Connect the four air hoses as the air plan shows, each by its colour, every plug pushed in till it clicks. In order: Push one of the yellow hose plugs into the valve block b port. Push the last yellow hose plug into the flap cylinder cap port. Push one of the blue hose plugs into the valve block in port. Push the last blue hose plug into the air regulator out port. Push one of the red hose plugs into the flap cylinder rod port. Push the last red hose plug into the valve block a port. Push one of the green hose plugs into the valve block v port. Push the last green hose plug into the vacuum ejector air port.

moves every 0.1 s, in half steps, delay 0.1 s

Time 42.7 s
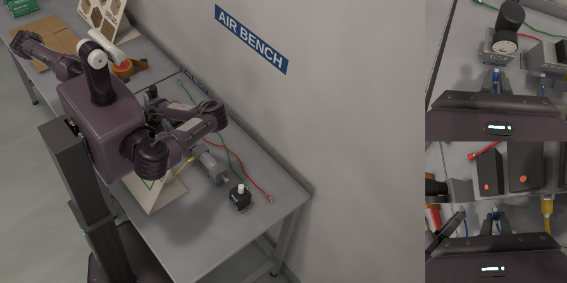C551 R437864572493583555552550431016e501770500 L419863599558577527559483421016e326754577

hold
L500498497
hold
L501498498
R503498500 L502498501
R506498502 L505498504e507498514
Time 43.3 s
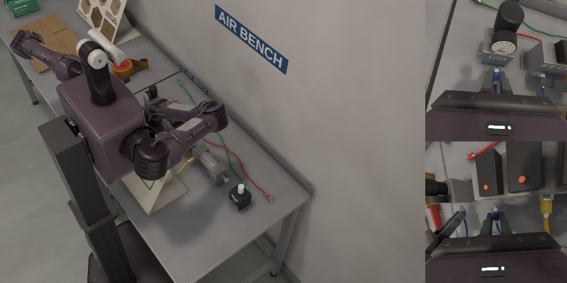C551 R437864572493583555552550431016e501770500 L420863599558577527559483421016e327754577

R507498504 L506498505e513496519
R509498505 L509500505e513496519
R510498504 L509498505e512496516
R510498504 L509498505e511496515
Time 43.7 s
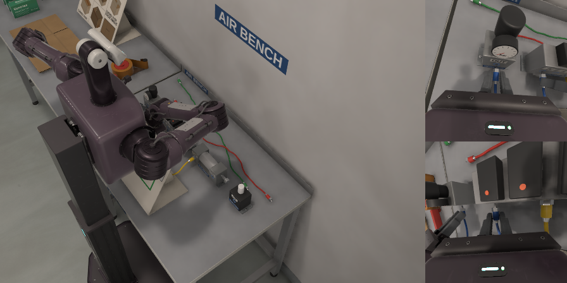C551 R439864574493583555552550431016e502769500 L421863600558577527559483421016e329754580

R513498509 L515496510e514498518
R518498513 L519496514e515502519
R521498516 L525496517e514504520
R524498518 L530496521e517504520
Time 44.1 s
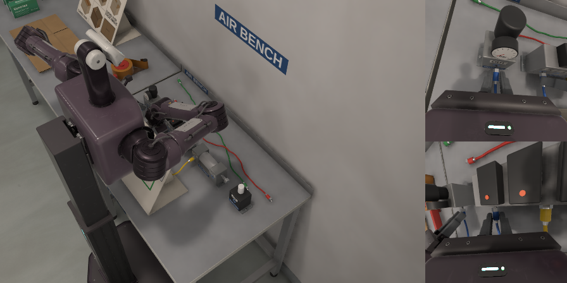C551 R440864574492584554552550431016e502769499 L421863600557578526559483421016e331753582

R525500520 L533494523e515504519
R525500520e497498503 L533492526e517502517
Re499502502 Le515502516
R516500512 L527490518
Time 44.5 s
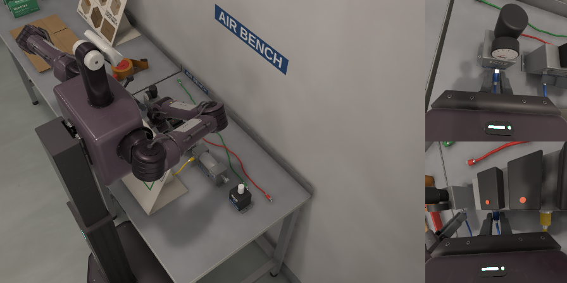C551 R441864575492584554552550431016e502768499 L422864601556579525559483421016e333753584

R509500505 L512492508
R500500500e497502503 L503492503e505490504
R494498495 L498494499e506488505
R492498493 L497494495
